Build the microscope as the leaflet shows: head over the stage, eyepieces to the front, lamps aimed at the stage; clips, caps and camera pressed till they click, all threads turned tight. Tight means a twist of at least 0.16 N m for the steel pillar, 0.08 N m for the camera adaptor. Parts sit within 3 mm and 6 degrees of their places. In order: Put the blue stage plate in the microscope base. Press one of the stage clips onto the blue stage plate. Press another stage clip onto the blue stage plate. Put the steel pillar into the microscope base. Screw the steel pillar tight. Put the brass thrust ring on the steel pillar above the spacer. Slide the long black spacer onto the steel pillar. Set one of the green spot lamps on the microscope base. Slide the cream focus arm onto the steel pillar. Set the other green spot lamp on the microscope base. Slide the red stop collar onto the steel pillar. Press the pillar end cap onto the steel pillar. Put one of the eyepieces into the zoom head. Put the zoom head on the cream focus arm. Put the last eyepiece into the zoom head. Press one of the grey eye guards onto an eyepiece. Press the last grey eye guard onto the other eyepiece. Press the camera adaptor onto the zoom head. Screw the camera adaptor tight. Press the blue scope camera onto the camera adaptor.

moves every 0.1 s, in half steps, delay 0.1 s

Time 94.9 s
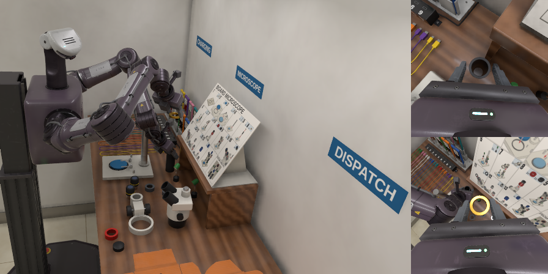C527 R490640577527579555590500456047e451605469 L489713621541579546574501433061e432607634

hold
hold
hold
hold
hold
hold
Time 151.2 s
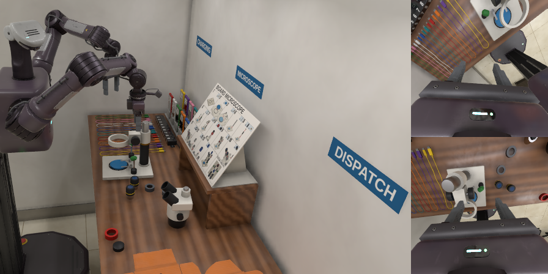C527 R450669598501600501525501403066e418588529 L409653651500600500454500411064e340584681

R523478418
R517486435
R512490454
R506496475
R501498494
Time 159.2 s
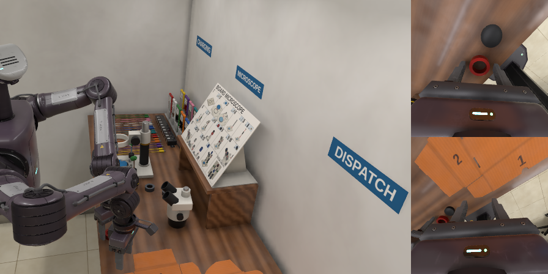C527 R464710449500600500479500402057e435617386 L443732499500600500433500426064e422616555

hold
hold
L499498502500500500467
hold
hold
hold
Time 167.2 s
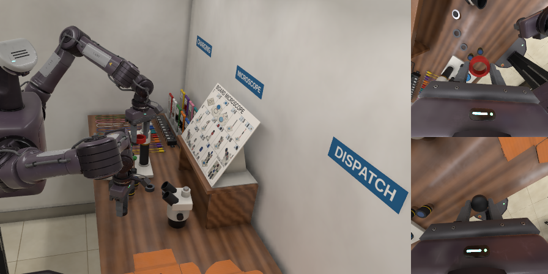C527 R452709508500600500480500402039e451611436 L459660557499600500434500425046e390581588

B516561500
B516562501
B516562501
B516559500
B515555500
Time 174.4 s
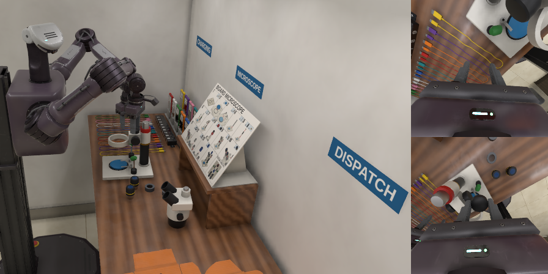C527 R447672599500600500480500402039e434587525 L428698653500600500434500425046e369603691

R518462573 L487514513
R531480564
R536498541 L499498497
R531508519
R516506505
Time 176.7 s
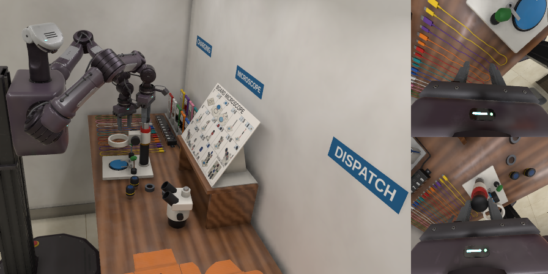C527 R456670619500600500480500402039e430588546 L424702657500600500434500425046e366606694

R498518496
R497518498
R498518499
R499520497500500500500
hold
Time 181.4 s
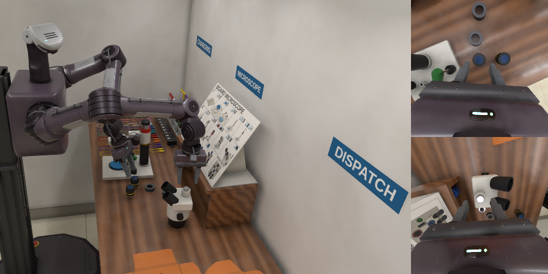C527 R508686525500600500402500481052e440603495 L448714576537593493479501402046e413607642

L499498502
R496498502 L498498503
R497498505 L500498504
R497498505 L500498504
hold
R496498502
hold
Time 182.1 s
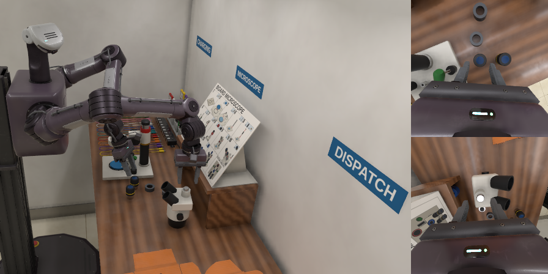C527 R508686526500600500402500481052e440603495 L448714577537593493479501402046e413607642

L497502501500500500507
L504520500e506510490
L511538497499502502500
L514544497
L515542498500500500500
L510534499
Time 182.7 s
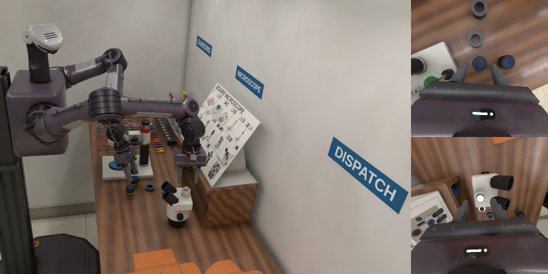C527 R508686526500600500402500481052e440603495 L451721576536593492478500402053e415611640

L506524499
L503510499
hold
hold
L496498502500500500467
hold
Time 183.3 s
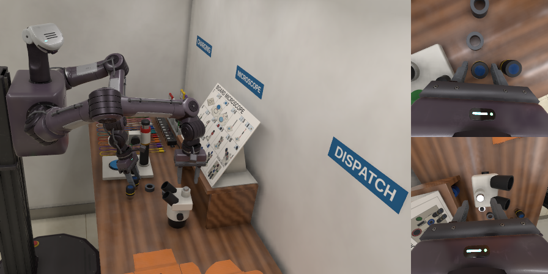C527 R508686526500600500402500481052e440603495 L453726576536593492479500402053e417615638

hold
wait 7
L497500501
hold
hold
R496518500500502500500
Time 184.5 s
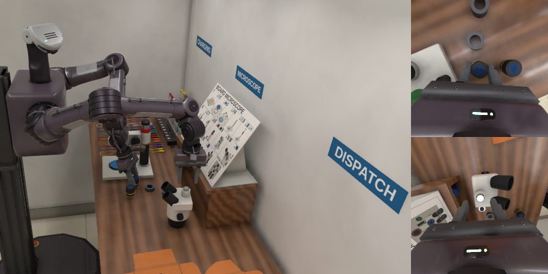C527 R508686526500600500402500481052e440603495 L453726576536593492479500402036e417615638

R494538499
R494548499500502500500
R494546501e514534490
R496536502
R497526501
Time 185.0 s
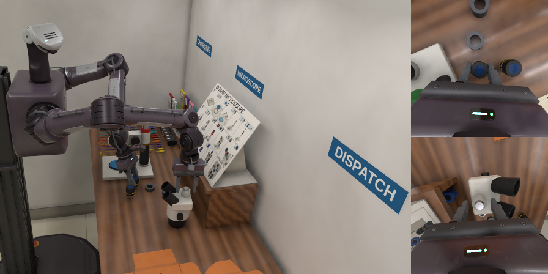C527 R508698526500600500401500483052e443609492 L453726576536593493479500402036e417615638

R497514501 L497500501
hold
hold
R497496501501500498466
hold
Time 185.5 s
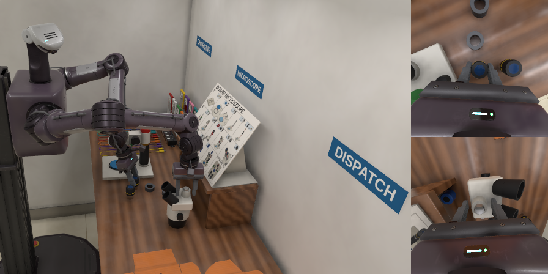C527 R508700526500600500401500483052e443610492 L453726576536593492479500402036e417615638

R496498502500500500500
R496498502
hold
hold
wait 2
R497472501 L497474501
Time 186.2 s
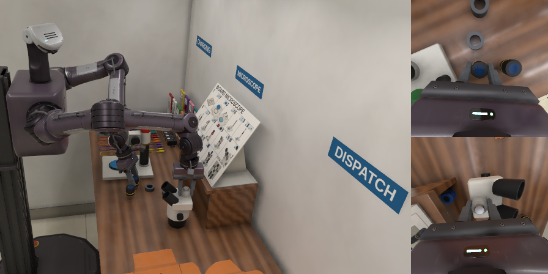C527 R508700526500600500401500483033e443610492 L453726576536593492479500402036e417615638

R496442502 L497444501
R494408506 L496416502
R484390511 L493402507e469444519
R467398531 L490398515e464442527
R447420552500498500500e481462512 L489400526e460450538
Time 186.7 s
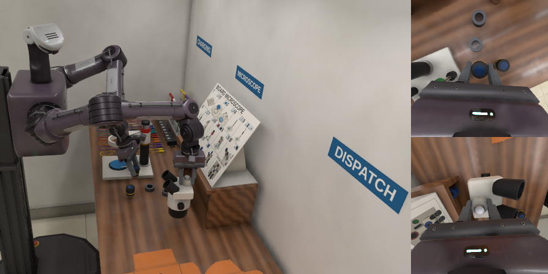C527 R506681527500600500401500483033e438602493 L453707576536593492478500402036e410602644

R435442563e476460511 L486404538e456456548
R430456567e477462514 L485410547e450460554
R426464569500498500500e478462517 L482416555e445466558
R426468569e481468519 L478420562e441472560
R423468570499498502500e488476519 L475424567
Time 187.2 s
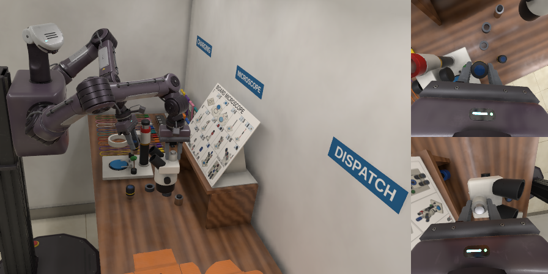C527 R490670543501600501402501481033e432593494 L450684587536593492478500402036e398592657

R425468571e486474527 L476428570
R425468571500498500500e481468531 L475432574
R425468571500496500500e485472531 L474438580
R425468571e493478534 L471446584
R426468569e496482537 L471456588
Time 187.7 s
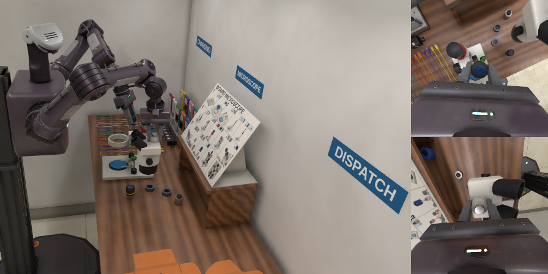C527 R468662564502600501402502479033e427585500 L442663609536593492478500402036e373589678

R426468569500498500500e492480540 L471468592
R425468571500496500500e479470546 L470480594
R425468571e477470549 L469494596
R426468569e484478552 L469506596
R426468569502498501500e489484552 L473518596
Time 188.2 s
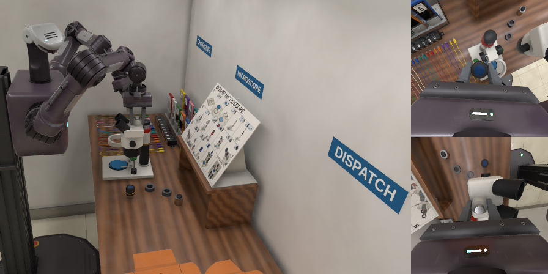C527 R450656582502600501403502478033e423580509 L436658633536593492478500402036e357597691

R429470569502496501500e487486555 L480526593
R431472570e485486562 L495532587
R435474570e484488568 L512534576
R457484570e487494570 L520530550
R478498562500498500500e491500567 L525524525
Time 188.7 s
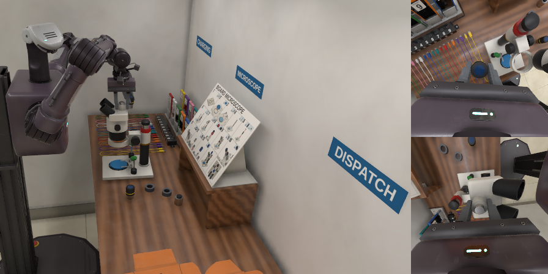C527 R429649605502600501403502476033e419576528 L433666660536593492478500402036e345614700

R503506540e498504548 L519512507
R520508517e502506527
R515502502e503504514
Re500502507
hold
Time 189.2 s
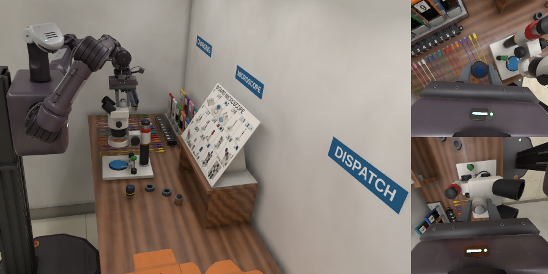C527 R431652613503600501403503475033e419577535 L437669662536593492479500402036e346613700

hold
R499492497501500503500
hold
R499494494499500502500
hold
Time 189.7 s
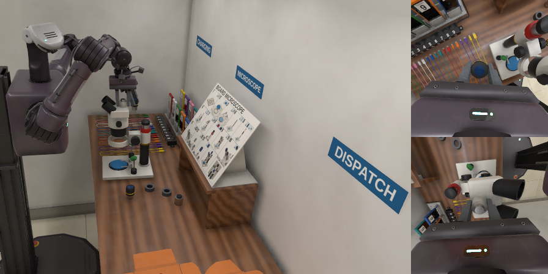C527 R431652613502600501403502475033e420577535 L437669662536593492479500402036e346613700

hold
hold
hold
hold
L499496494
R498494492 L498496492
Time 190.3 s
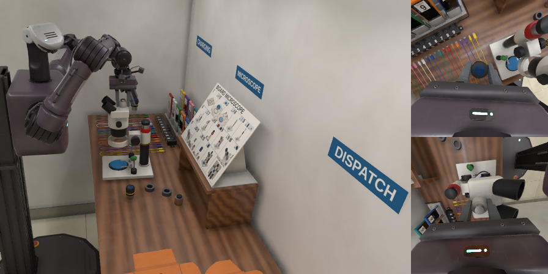C527 R431652613502600501403502475033e419577535 L437669662536593492479500402036e346613700

hold
hold
hold
hold
R495508497501496503500
R493524496501494503500e513510501
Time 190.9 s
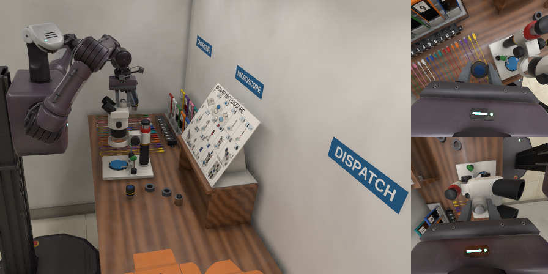C527 R431652612502600501403502475033e420577534 L437669662536593492479500402036e346613700

R494530494e514510504
R494528494500498500500e515510507
R495522497e512510507
R493518496e508508510
R497510498e506506509
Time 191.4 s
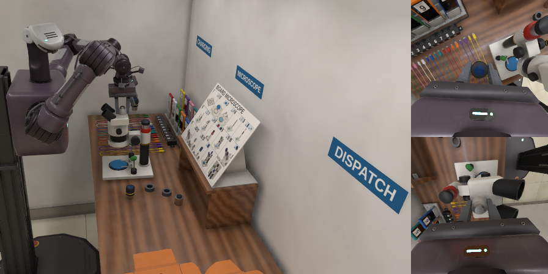C527 R431661612503600502404503472033e424580534 L437669662536593492479500402036e346613700

R498508496e506506509
R498508496e507506507
R498506496e507506507
R498500496e503504507
Re500502504
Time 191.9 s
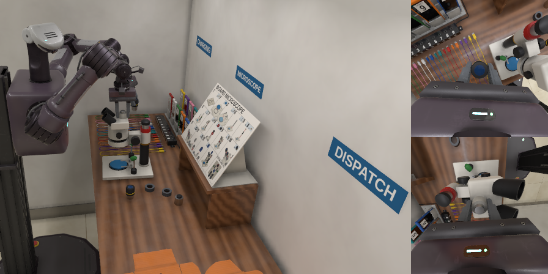C527 R431666613502600501404503472033e426581535 L437669662536593492479500402036e346613700

hold
hold
R498500496
R498506496
R498508496
R498506496
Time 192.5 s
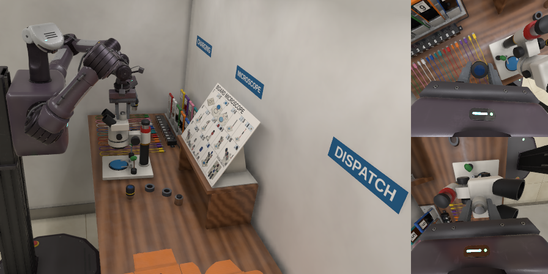C527 R431668613502600501404503472033e427582535 L437669662536593492479500402036e346613700

R498502496
R498498496499500502500
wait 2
R497494498
R497500498500500500518
hold
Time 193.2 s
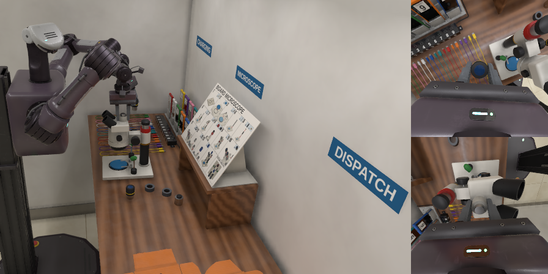C527 R431669613502600501404502472033e428583536 L437669662536593492479500402036e346613700

R498498496
hold
hold
hold
hold
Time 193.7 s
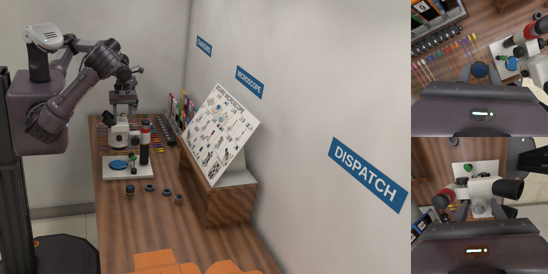C527 R431669613502600501404502472051e428583536 L437669662536593492479500402036e346613700

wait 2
R498476496
R502454497e478480493
R521448492e475480491
R543456487e483486494
R568480486e496498500
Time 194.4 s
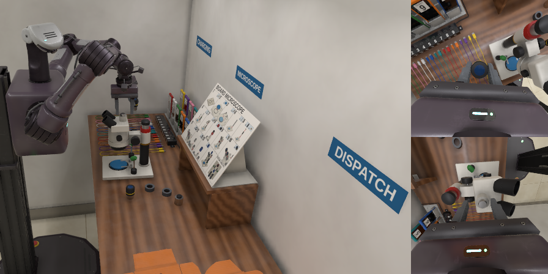C527 R434660612502600501404502472051e424580534 L437669662536593492479500402036e346613700

R585508485e511508505
R588526484e521516508
R586534483e522520509
R579540483e525524513
R573546484e528526515
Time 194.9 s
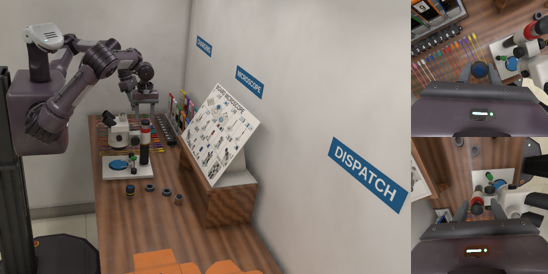C527 R458665608501600501404502472051e427582535 L437669662536593492479500402036e346613700

R563556485e531530515
R550560488e530532512
R528552494
R510538495
R502520497
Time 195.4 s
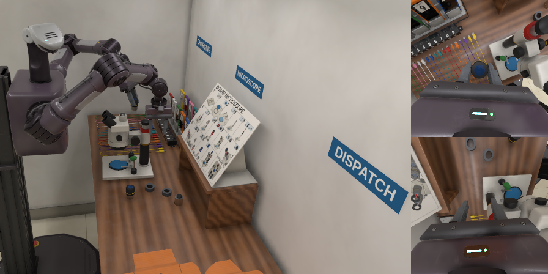C527 R472680606502600501404502472051e435590538 L437669662536593492479500402036e346613700

hold
R497498498
hold
hold
hold
R499498497
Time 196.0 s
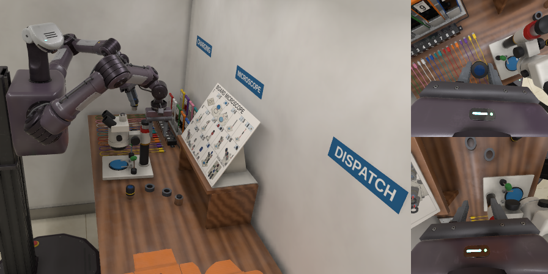C527 R471681606502600501404502472051e435591538 L437669662536593492479500402036e346613700

hold
R499498497
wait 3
B494498500
B483493500
B471488500
B461484500
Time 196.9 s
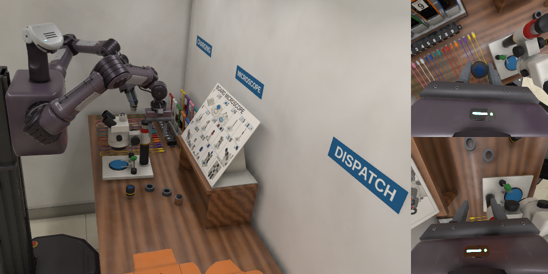C527 R469682603501600500404501472051e430590533 L434670659536593492479500402036e340613695

B453481500
B447479500
B444478500
B443478500
R500500500 B444478500
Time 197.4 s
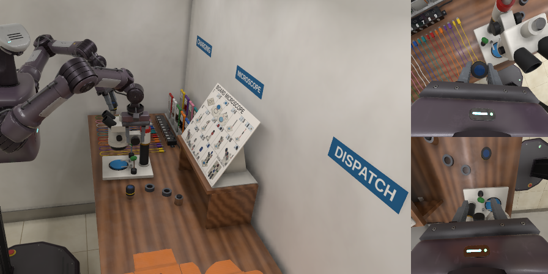C527 R447681585502600501404502472051e411590517 L412669641536593492479500402036e321613680

B448479500
B455482500
B463485500
B473489500
B485494500
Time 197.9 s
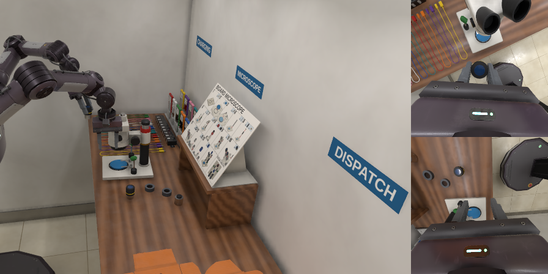C527 R424681566502600501404502472051e388591499 L389668622537593493479501402036e299613661

hold
hold
hold
hold
hold
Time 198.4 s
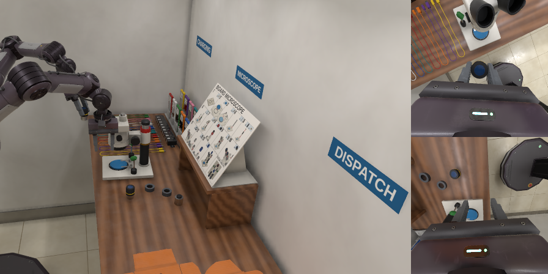C527 R422682565502600500404502472051e385591497 L387669621536593492479500402036e296613658

hold
hold
hold
R515520495498486496500 L501474498504506500500
R531540491496470491500 L499448497512516500500
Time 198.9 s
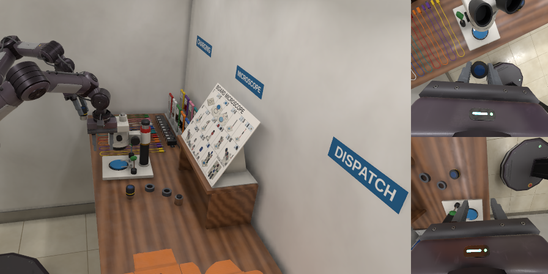C527 R422682564502600501404503471051e385591497 L386668620536593492478501402036e296612658

R543558487493450484500e521532520 L503442492525542497500
R551568487488432478500e533548518 L507450488540566492500
R555570487483424475500e536556518 L513458487547574485500
R554566489478424475500e533558516 L517464485544576478500
R551566490476428478500e530562516 L522470480540576470500
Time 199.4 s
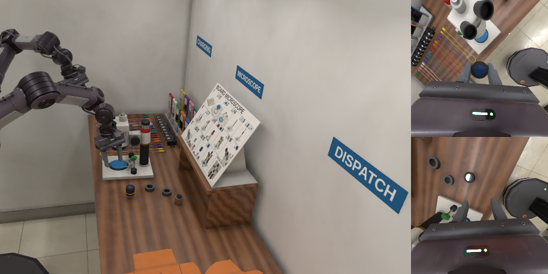C527 R434697562519598496432510427051e391600500 L388656618541591502439528426036e297605654

R549564490477436481500e525560516 L526476476534576465500
R540552489481454486500e517546515 L533490473526574462500
R529536492489472491500e511532512 L539502475519566462500
R515516495496488495500e508520505 L536514480511544471500e488558519
R503504495 L529520483504522486500
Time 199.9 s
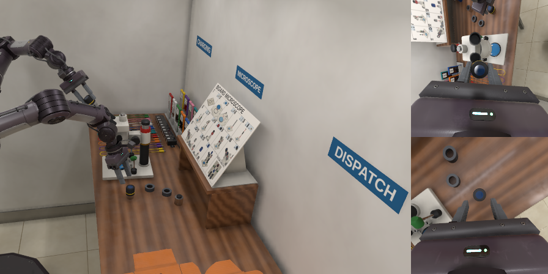C527 R446713560536593492478500403051e397613504 L397652613567574488426566491036e289616659

R499498494500500500500 L516514489500508496500
R498498496 L503502495499502497500
hold
L497498498500500500500
hold
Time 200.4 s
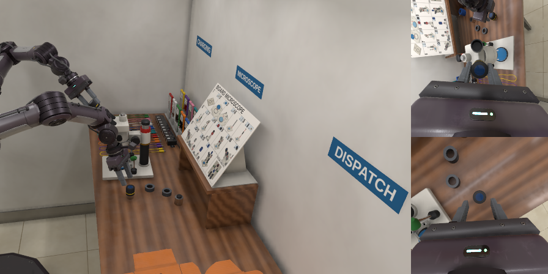C527 R447714559537593492479500402051e397613503 L401655611570569482430571499036e290621660

hold
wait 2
R499498497
hold
L499500497
L510510499
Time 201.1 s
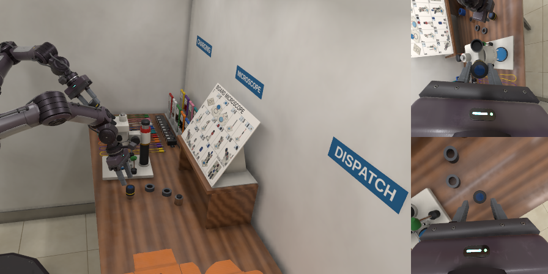C527 R447714559537593492479500402051e397613503 L401655611570569482430571499036e290621660

L518518502503500499500
L518518502
L515514502
L512510503
L511510502
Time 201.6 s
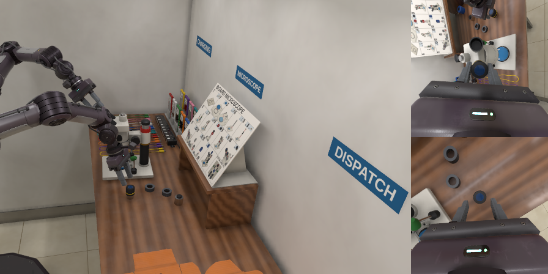C527 R447714559537593492479500402051e397614503 L406659612570569483430571500036e293620660

L512512500
L512512500
hold
hold
hold
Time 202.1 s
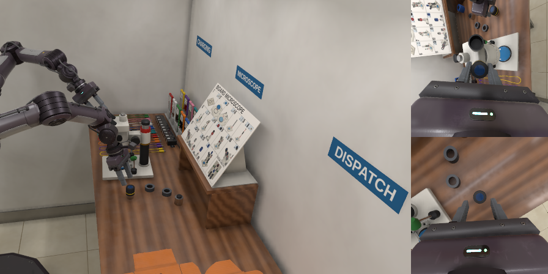C527 R447714559537593492479500402051e397613503 L409662613570569483430571500036e295620660

L499500497500500500515
hold
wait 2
L499498497
hold
hold
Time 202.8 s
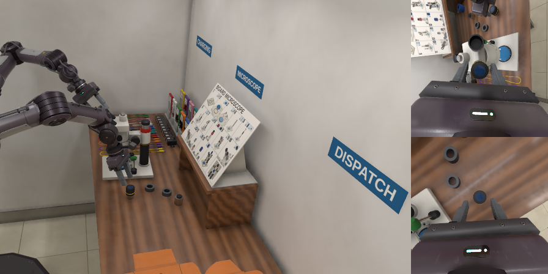C527 R447714559537593492479500402051e397614503 L409663613570569483430571500051e295620660

hold
R505518496
R511538493e511536505
R514544492e516548501
R516542493
R513534494
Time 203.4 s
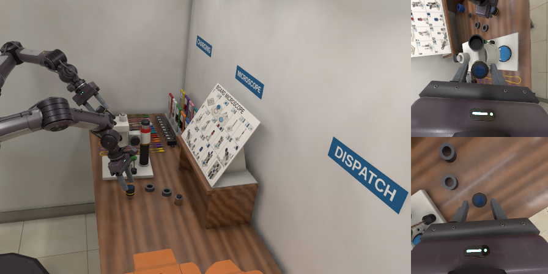C527 R449720559536593492479500402051e399620503 L409662613570569483430571500051e295620660

R508524495e506530501
R504512498
hold
R499498497
R498498496501500498468
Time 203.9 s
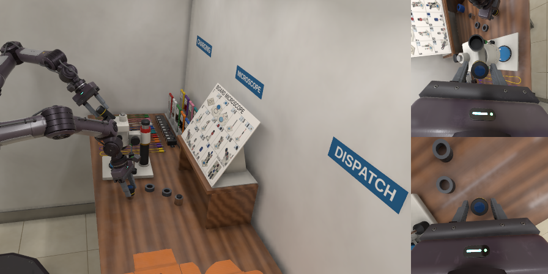C527 R451726558537593492479500402051e401625504 L409663613570569483430571500051e295620660

hold
hold
hold
hold
hold
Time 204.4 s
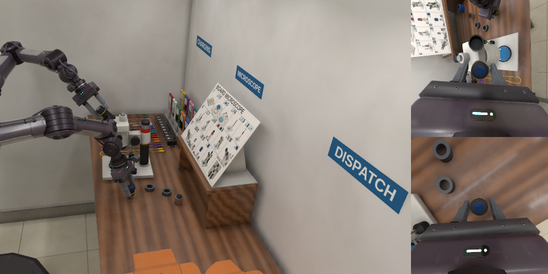C527 R451726558537593492479500402040e401625503 L409662613570569483430571500051e295620660

hold
hold
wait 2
R499472497
R499444497
R498420496
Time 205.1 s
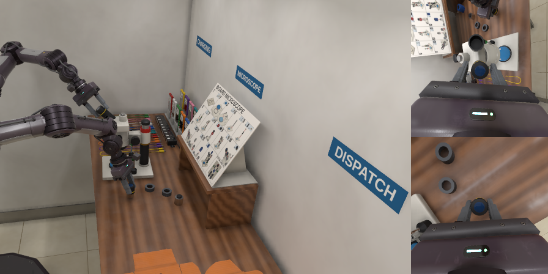C527 R452722558537592492479500402036e401624503 L409663613570569483430571500051e295620660

R494404494
R485398486
R475402480e482442472
R466406474e481442467
R461408468e478446463 L495494497
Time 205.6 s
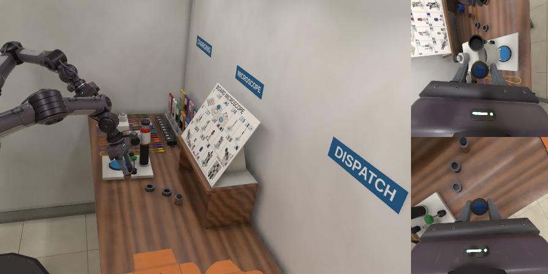C527 R447694554537592493479501402036e396606493 L409662613570569483430571500051e295620660

R457410466e467438465 L479480492
R456414465e462436467 L462462481500498500500
R454412464e454434469 L454456460497494501500
R454414464e446436469 L462464436492488502509
R454414464e441440470 L489494420484476507500
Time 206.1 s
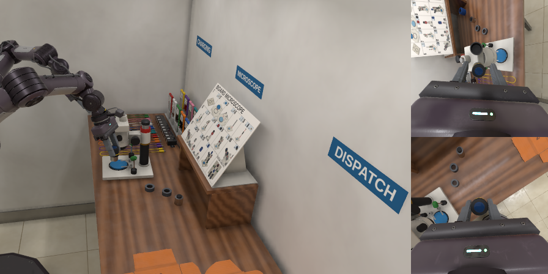C527 R436672546538592492479501402036e387591484 L401655607571569484430571496051e292619660

R457414464e438446471 L516522411479466508500
R460418466e445460471 L533540410474458507500
R461424468501500503500e457472471 L541548415470452507500
R468438475e466480479 L545552424465448507500
R477456483e470482491 L548556431463444503500
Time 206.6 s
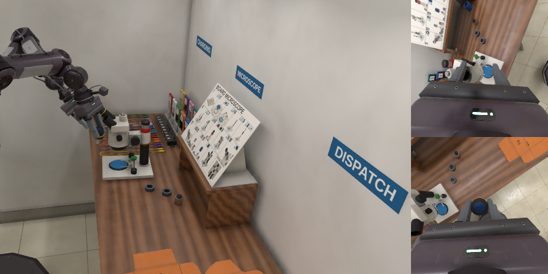C527 R424650538537593493479501402036e372578474 L408664583570571494435560454060e315601649

R486478492e481488500 L554562440462442500500
L558566449462442500500
L562570461463440498500
L566572470463440496500
L565574482465444492500
